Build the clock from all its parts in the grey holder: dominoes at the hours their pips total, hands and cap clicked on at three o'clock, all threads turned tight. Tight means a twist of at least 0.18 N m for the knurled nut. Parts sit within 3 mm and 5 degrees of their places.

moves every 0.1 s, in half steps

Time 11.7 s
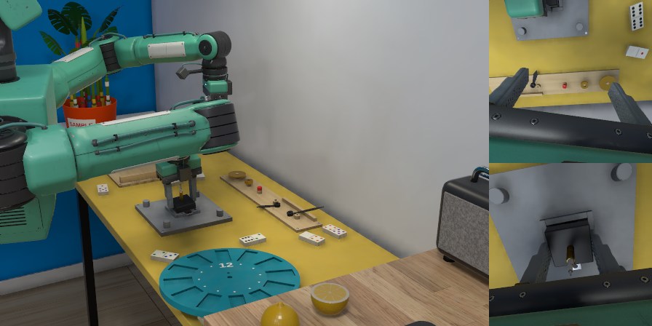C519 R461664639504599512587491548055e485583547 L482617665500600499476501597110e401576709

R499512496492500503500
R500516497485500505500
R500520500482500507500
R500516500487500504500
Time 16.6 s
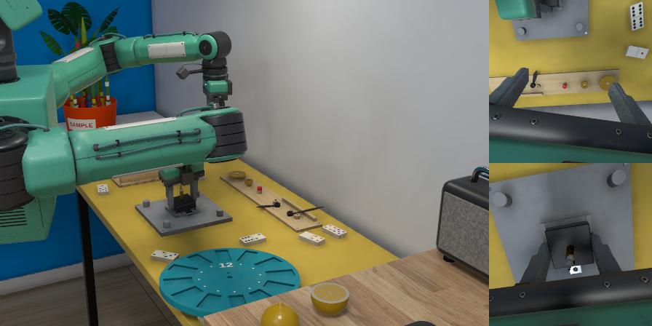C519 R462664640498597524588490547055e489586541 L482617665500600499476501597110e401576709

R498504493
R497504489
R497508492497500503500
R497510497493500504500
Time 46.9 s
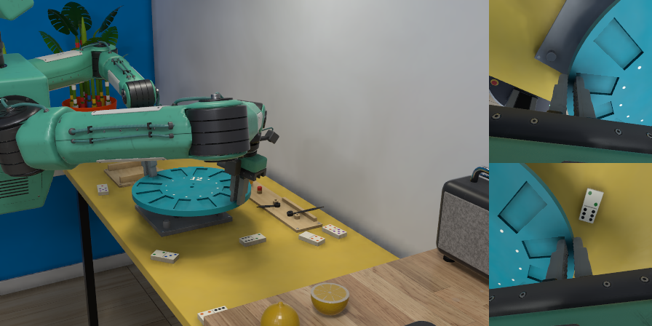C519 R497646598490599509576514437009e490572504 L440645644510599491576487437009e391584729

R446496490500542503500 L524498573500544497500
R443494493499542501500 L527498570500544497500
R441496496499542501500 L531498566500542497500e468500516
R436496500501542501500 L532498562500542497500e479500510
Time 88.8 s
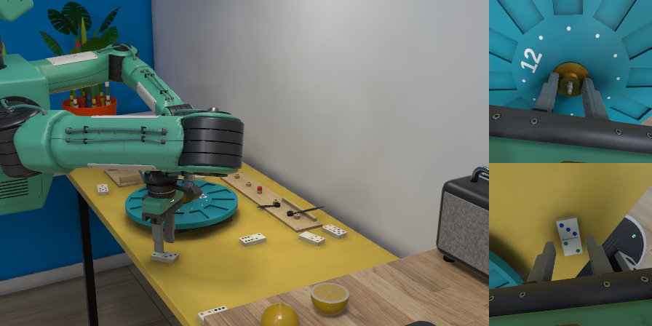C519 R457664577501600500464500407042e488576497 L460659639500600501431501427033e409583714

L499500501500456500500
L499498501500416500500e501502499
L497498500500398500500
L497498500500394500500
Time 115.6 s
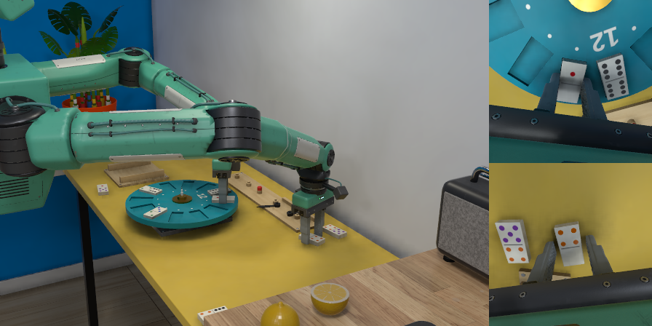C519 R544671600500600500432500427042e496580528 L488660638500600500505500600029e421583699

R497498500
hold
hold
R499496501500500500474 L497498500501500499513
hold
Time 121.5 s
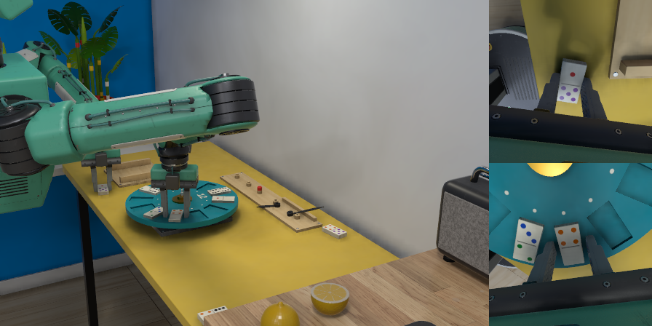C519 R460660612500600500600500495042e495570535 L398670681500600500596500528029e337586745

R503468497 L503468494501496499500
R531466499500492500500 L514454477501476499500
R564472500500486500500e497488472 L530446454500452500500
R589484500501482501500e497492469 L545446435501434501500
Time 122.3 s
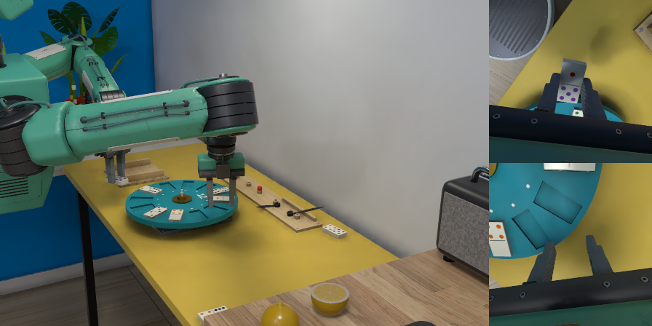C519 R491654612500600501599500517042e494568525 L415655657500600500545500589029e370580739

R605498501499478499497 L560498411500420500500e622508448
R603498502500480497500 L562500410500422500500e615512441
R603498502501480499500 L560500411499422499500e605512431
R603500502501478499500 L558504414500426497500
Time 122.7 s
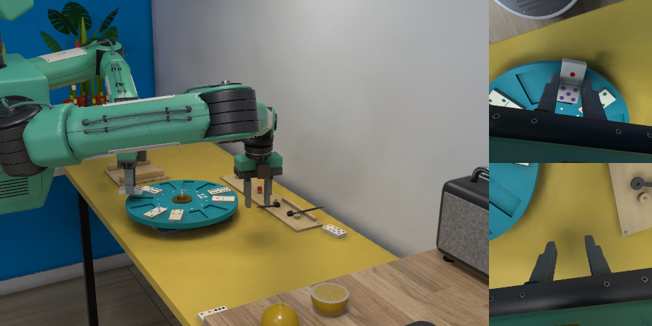C519 R514654612499600500595501532039e494571526 L428655638499600500489500599029e395581726

R603498502501478499500 L552506423500432497500
R602496504500478497500 L540510441499444499500
R600500502500480497500 L526514461499460499500
R601506505500480497500e505524552 L511510483499480499500
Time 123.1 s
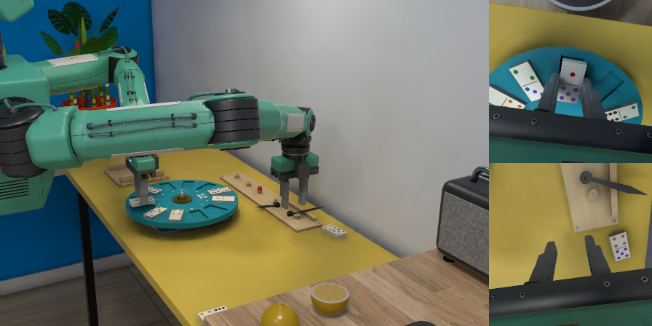C519 R536654613500600500589500546039e495576531 L436658627500600500455500589029e409585714

R599516504501478499500e504530559 L501504496
R588530504501478499500
R575540503500482497500 L497498500500500500500
R557538502499486499500
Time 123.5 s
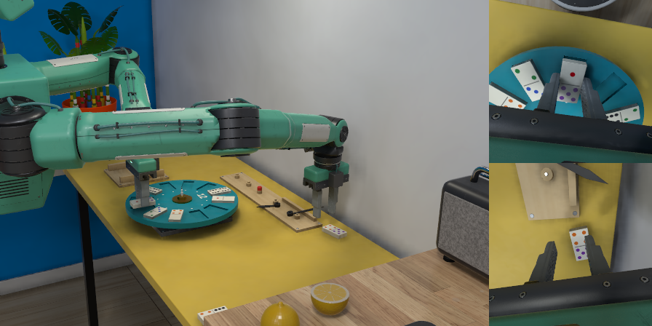C519 R554661613499600500581500558039e496583543 L436658627500600500454500589029e409586714

R537528502499490499500 L497498500
R516514501500494497500
hold
R497496500
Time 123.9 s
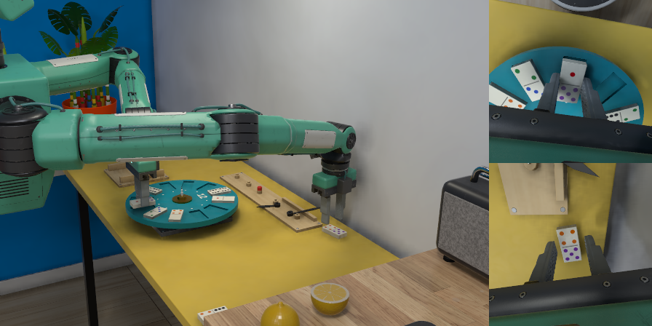C519 R558664613500600500579500562039e495587547 L436658627500600500454500589029e409585714

hold
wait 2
R496496501
L496498501
R496496501
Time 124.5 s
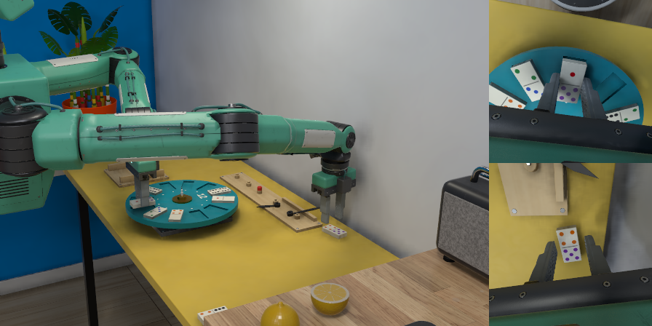C519 R558664613500600500579500561039e495587548 L436658627500600500454500589029e409585714

hold
hold
R497498500
R500500497 L499502501
R503504489 L499508501
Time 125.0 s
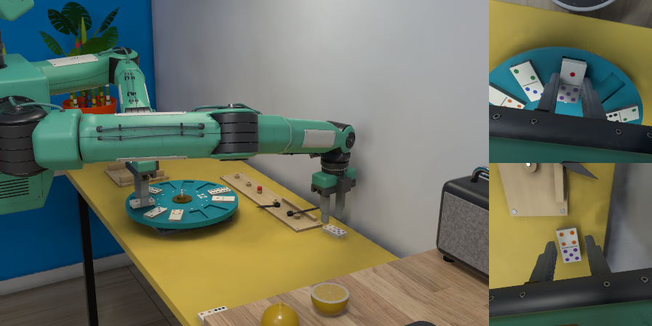C519 R558664613500600500579500561039e495587548 L436658627500600500454500589029e409586714

R504508484500500500503 L499512501
R504508482 L500510500
R503510486 L500508500
R498512493
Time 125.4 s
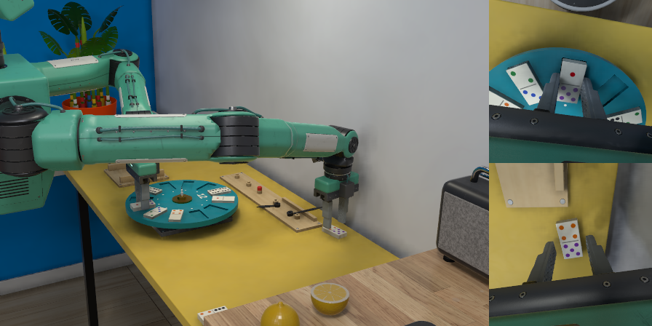C519 R559666610500600500579500561042e495588546 L436660627500600500454500589029e409587714

R497518500 L497502500
R497522500
R497518500
R497508500
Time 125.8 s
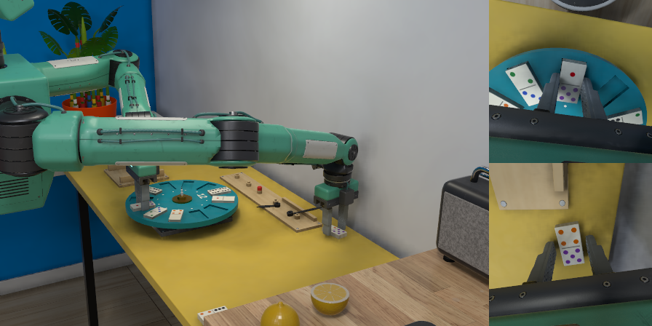C519 R559671610500600500579500561042e495591547 L436661627500600500454500589029e409587714

R497500500
hold
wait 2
R497496500500502500474 L497500500500500500513
hold
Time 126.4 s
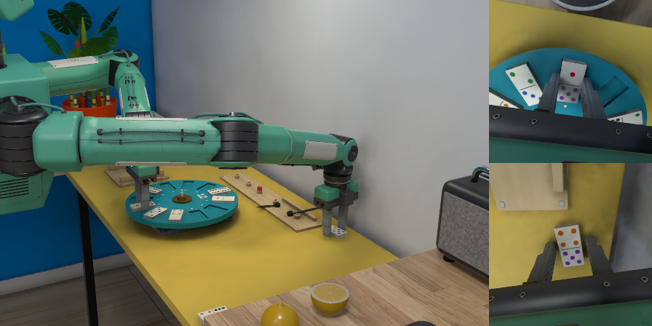C519 R559671610500600500579500561036e495591547 L436661627500600500454500589037e409587714

R497498500
hold
R497496500 L499496499
R499482499 L500482500
R494466500 L497468506
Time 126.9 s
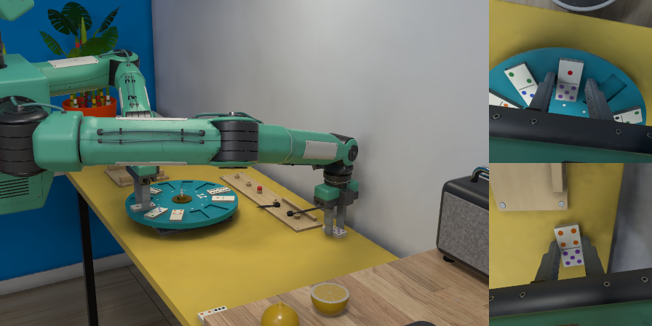C519 R559670610500600500579500561029e495591547 L436660627500600500454500589042e409587714

R473452510 L491458533
R448446522500502500500 L484456563e443468553
R426444534500504500500 L479466591e421474565
R415450540500504500500 L475480607e402486573
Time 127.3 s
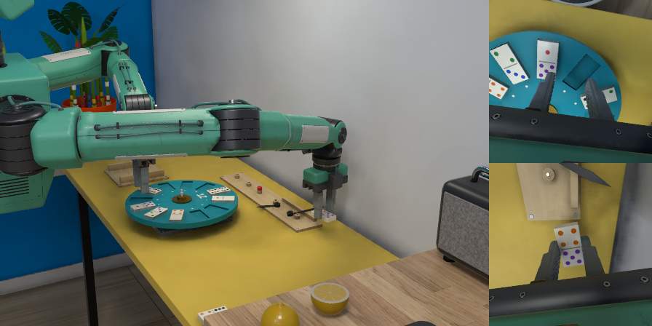C519 R552661613500600500580500560029e496582542 L434652636500600499454501589042e398581724

R408466544500504500500 L475492612e393496571
R403480546500504500500 L475496612e391498562
R400492546500504503500 L477498611e392500552
R400496546500504503500 L477498611e391502545
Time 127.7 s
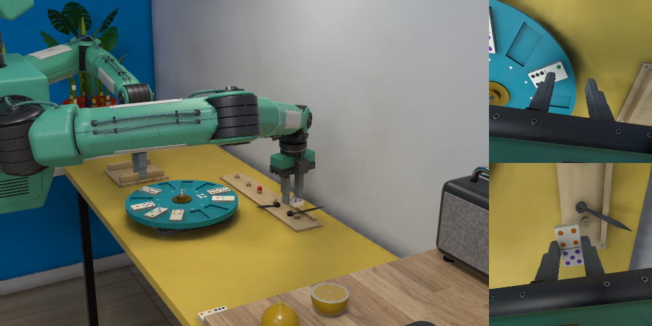C519 R530655624500600500582500557029e495577541 L429650663500600499454501589042e375580737

R400498546500504500500 L477500611e395504535
R400498546500504500500 L475500612e396506528
R402498544501504501500 L477498611e399506522
R402498544501504501500 L477498611e406504515
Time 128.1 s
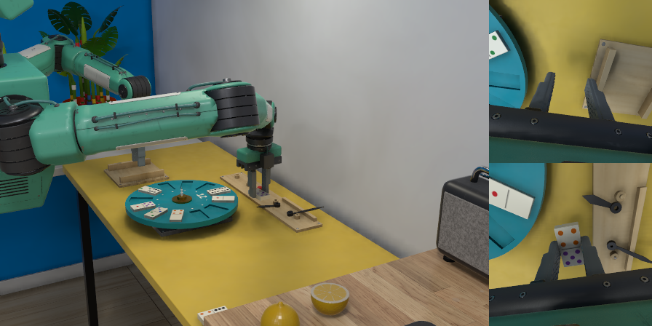C519 R510655634500600500584499555029e495574547 L424651687500600499454501589042e351581744

R402500544500506500500 L477498608
R402498544 L475498609
R400500543500504500500 L477500611
R402498544501504501500e486492555 L478498609
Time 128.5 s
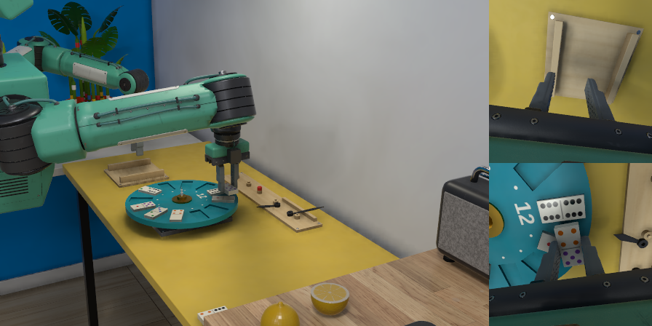C519 R489655644501600500586499552029e493572556 L419651711500600499454501589042e333583745

R402498544501504501500 L478500604
R403496543500504500500 L481504595
R402498542500504500500 L485510574e474500498
R403498543501504501500 L488514550
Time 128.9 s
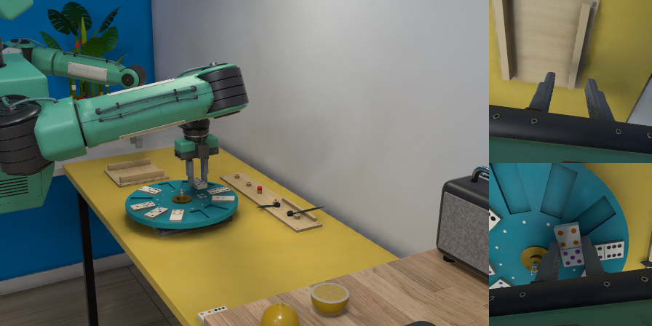C519 R468655655501600500587499549029e488570569 L415652731500600499454501589042e324584744

R407502541501504501500 L495510523
R417506537500504500500
R435510527 L500498497
R456514516500502500500
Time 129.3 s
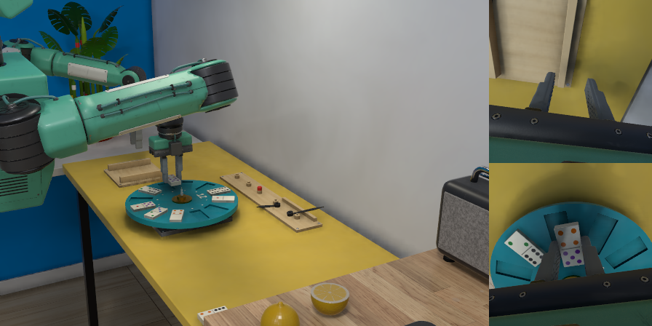C519 R451657663501600500588499547029e483571582 L414654735500600500454500589042e323584744

R479510507
hold
R500498497
hold
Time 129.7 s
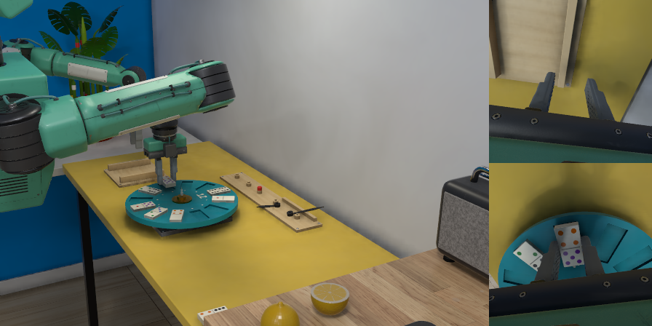C519 R448658664501600500589499546029e482572584 L415654735500600500454500589042e323584744

hold
hold
R501498496 L500496494
hold
R501498496
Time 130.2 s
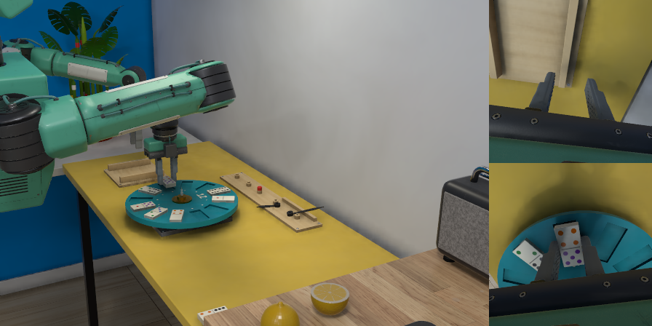C519 R449658664501600500589499546029e482572584 L415653734500600500454500589042e323584744

hold
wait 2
R497502494500498500500
R496504493
R496504493501498501500
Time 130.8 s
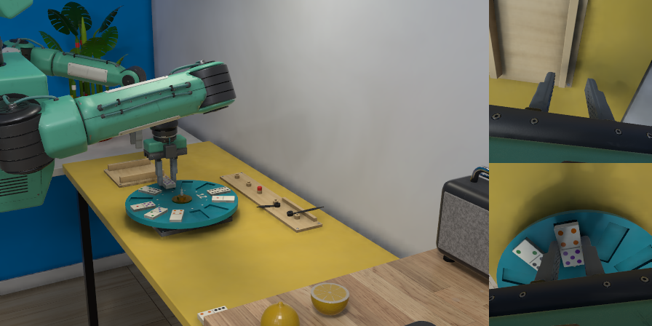C519 R448659663501600500588499547029e482572584 L415653734500600500454500589042e323584744

R497504497
R499506499
R499506499
hold
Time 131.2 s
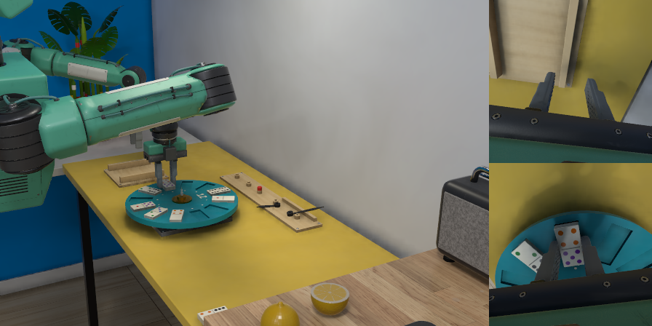C519 R448660663500600501588500547029e482573583 L415654734500600500454500589042e323584744

R499502496
hold
hold
R500498497
hold
R500498497500500500513
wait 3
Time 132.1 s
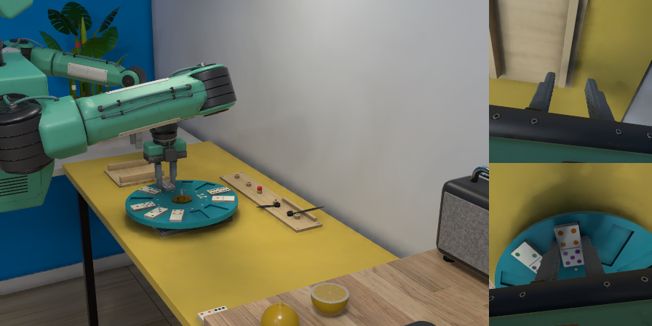C519 R448661663500600501588500547029e483574583 L415654734500600500454500589042e323584744

hold
hold
R499496499
R499482499
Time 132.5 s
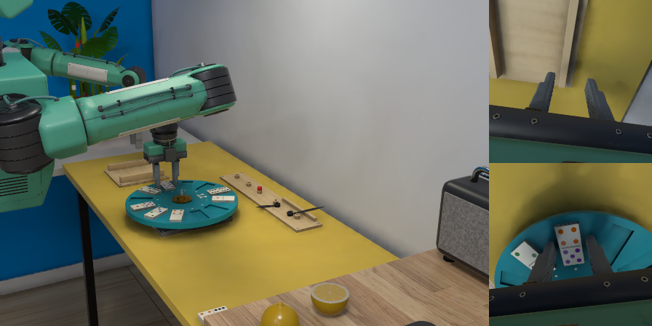C519 R448661663500600501588500547042e483574583 L415653734500600500454500589042e323584744

R501468493
R518464467501494499500
R534470436501490499500e524474440
R548482413500488500500e531478419
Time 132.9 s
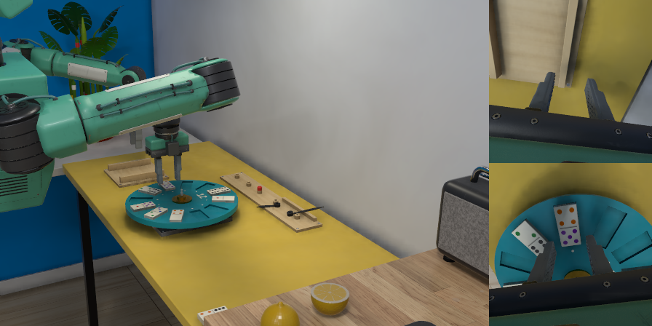C519 R452655657501600501586499551042e485569576 L415654734500600500454500589042e323584744

R553492404499486501500
R556496398500486500500
R556498398500486500500
R555500397499486499500
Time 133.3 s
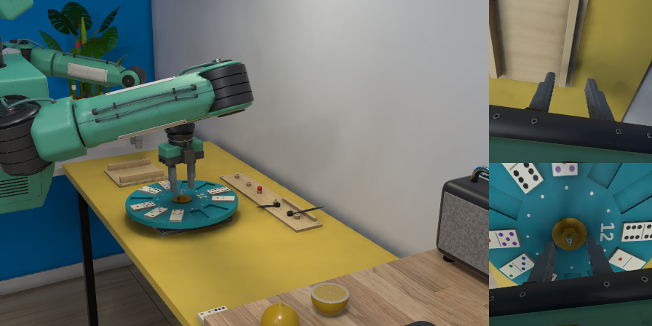C519 R463654636500600502581499559042e492567554 L415653734500600500454500589042e323585744

R556500398499486499500e513498394
R556498398499488501500e506496392
R556498398499488501500
R555498397499486499500 L500498497
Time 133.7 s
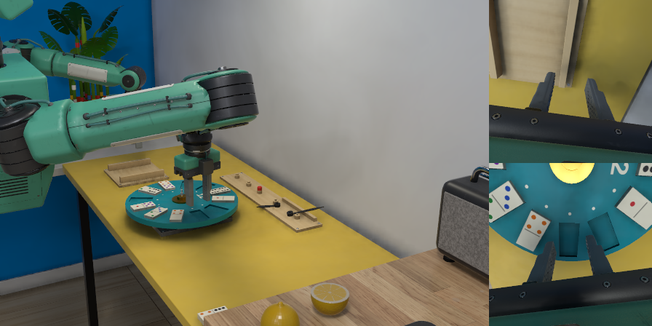C519 R475654615500600501574499567042e494566530 L415653734500600500454500589042e323584744

R556498398499486499500
R555498400500486500500e481506393
R556498398500486500500e474504394
R556498398499486499500
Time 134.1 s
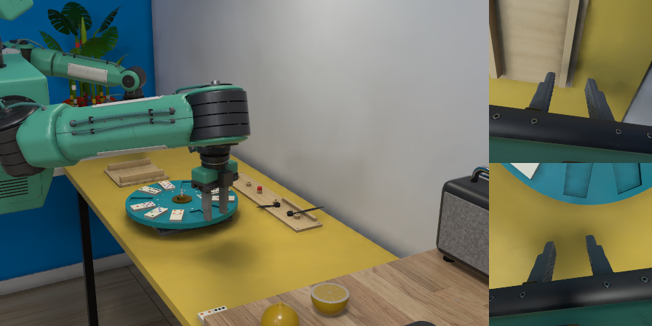C519 R487654593500600501567499574042e490568505 L415654734500600500454500589042e323585744

R556498398499486499500
R556500398500486500500
R557500400500486500500e459516413
R556498398499486499500e457512426
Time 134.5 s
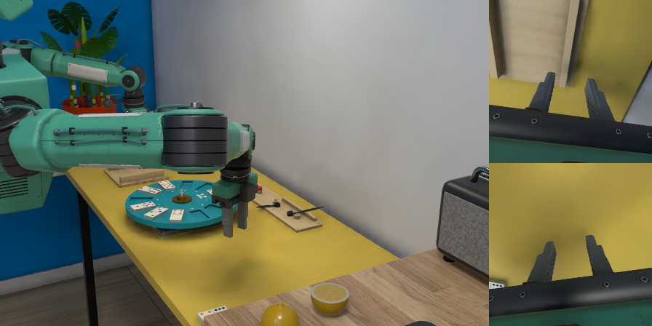C519 R499654572500600501559499581042e481572484 L415653734500600500454500589042e323585744

R555498400499486499500
R555500400499488499500
R555498400499488499500
R555498400499486499500
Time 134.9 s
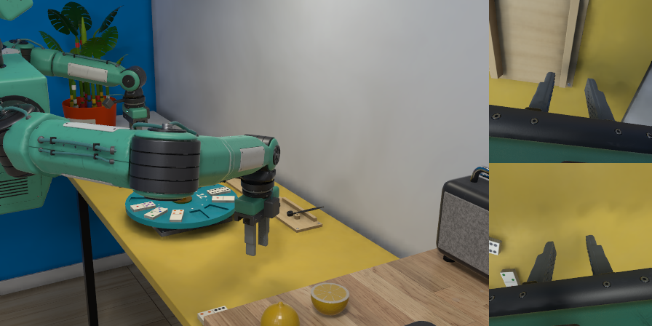C519 R510654550500600501551499586042e471576469 L415653734500600500454500589042e323585744

R555498400499486501500
R556504401499486501500e470512468
R555512403499486499500e474508475
R549528411500486497500e480518481 Le507492501
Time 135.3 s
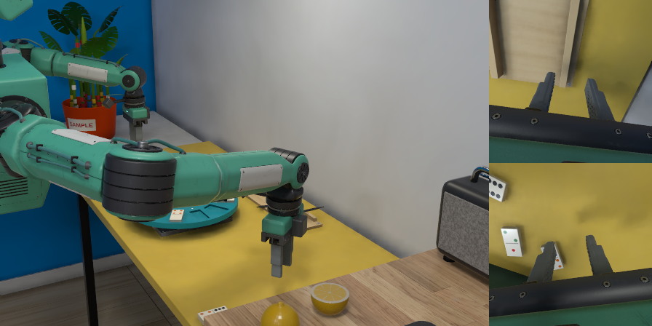C519 R522655529499600501541500591042e463580461 L415653734500600500454500589042e323585744

R542540421499486499500e490526487
R533542440499490499500e497514497
R520532461499494499500
R510514481
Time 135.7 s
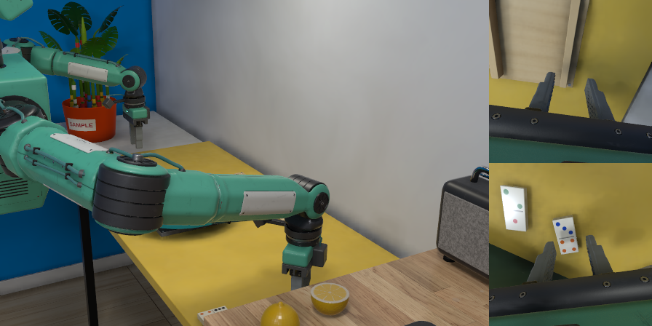C519 R530664516500600500534500594042e461583459 L415653734500600500454500589042e323584744

hold
hold
R497498500
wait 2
R496498501
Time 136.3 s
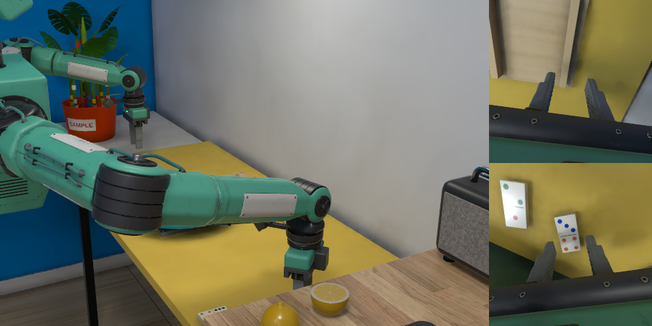C519 R530664515500600500534500594042e461583459 L415653734500600500454500589042e323583744

hold
hold
R499498501
hold
hold
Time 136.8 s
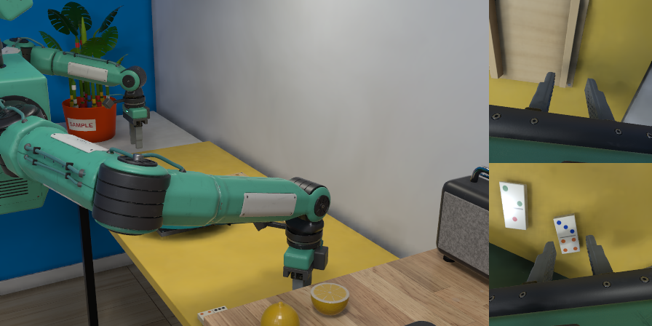C519 R530664516500600500534500594042e461583459 L415653734500600500454500589042e323583744

R494512497
R490528496
R491534497
R496530499
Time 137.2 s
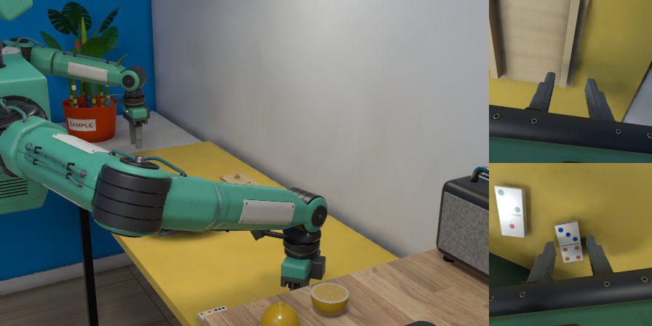C519 R529670515500600500534500594042e461584459 L415653734500600500454500589042e323583744

R499518499
hold
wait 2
R499498501500502500474
hold
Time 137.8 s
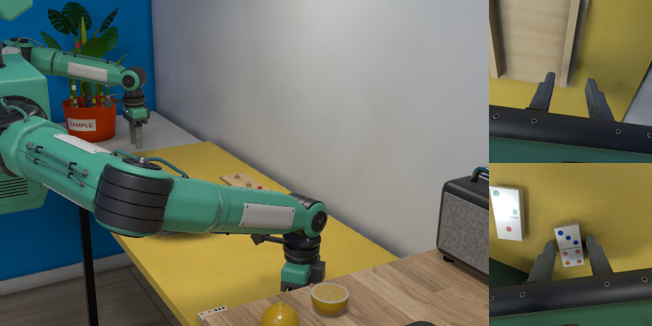C519 R529672515500600500534500594042e462585460 L415653734500600500454500589042e323583744

hold
hold
R499490499
R499474499
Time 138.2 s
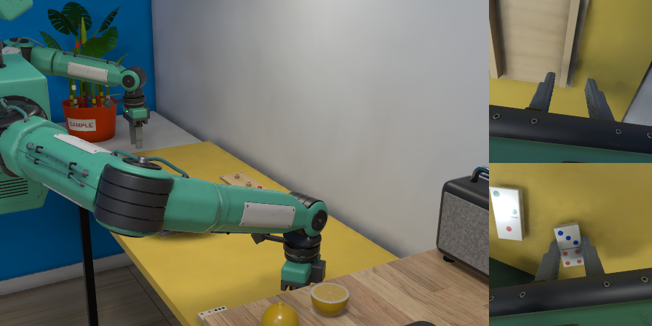C519 R529670515500600500535500594029e462584459 L415653734500600500454500589042e323583744

R490456510500498500500
R477440527500496500500
R464428543500494500500
R456422555500494500500
